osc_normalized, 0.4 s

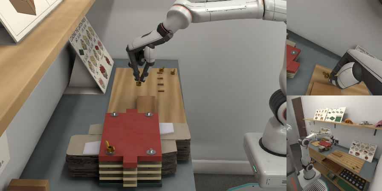R 637 -35 184, 6 -3 -100, 95 -29 6, 0, tips 21 52 177, 24 72 178, 9 64 92, -15 60 81, -31 59 74. Base. Camera 622 1372 759, 0 -91 -42, -100 0 1

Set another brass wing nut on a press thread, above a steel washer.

[0.274, 0.536, -0.005, 0.004, -0.002, 0.112, 1.00, 0.000, 0.000, 0.000, 0.000, 0.000, 0.000, 0.000, 0.000, 0.000, 0.000, 0.000, 0.000, 0.000, 0.000, 0.000, 0.000, 0.000, 0.000]
